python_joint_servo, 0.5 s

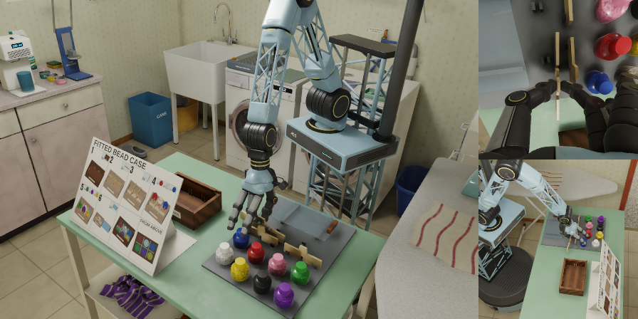R joints -5 26 20 127 0 22 10, 534 247 884, 4 18 -98, 97 22 8, 1, tips 0 -13 175, 30 111 168, 0 11 178, -30 110 169. Torso joints 469. Camera 1099 1036 1670, -45 -74 -51, -86 51 1
arm.servo_j([-0.094, 0.458, 0.355, 2.222, -0.003, 0.375, 0.176])
arm.gripper.move(0.001)
arm.move_thumb(0.000, -0.013, 0.175)
arm.move_index(0.030, 0.111, 0.168)
arm.move_middle(0.000, 0.011, 0.178)
arm.move_ring(-0.030, 0.110, 0.169)
torso.move(0.469)

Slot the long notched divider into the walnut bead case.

arm.servo_j([-0.063, 0.393, 0.382, 2.211, 0.022, 0.450, 0.158])
arm.gripper.move(0.000)
arm.move_thumb(0.000, -0.005, 0.173)
arm.move_index(0.030, 0.100, 0.174)
arm.move_middle(0.000, 0.001, 0.173)
arm.move_ring(-0.030, 0.098, 0.175)
